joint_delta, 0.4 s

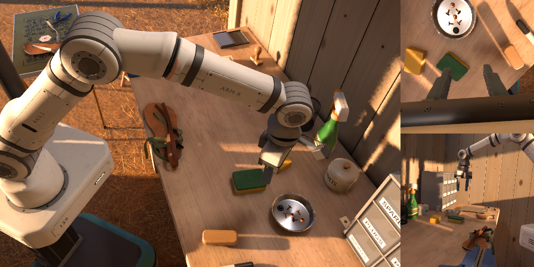R joints -24 37 77 0 66 32, 633 250 1085, 0 0 -100, -14 -99 0, 50. Torso joints 559. Camera 668 -233 1748, -28 59 -76, 90 44 0

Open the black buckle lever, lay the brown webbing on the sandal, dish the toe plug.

R500483513500507500500
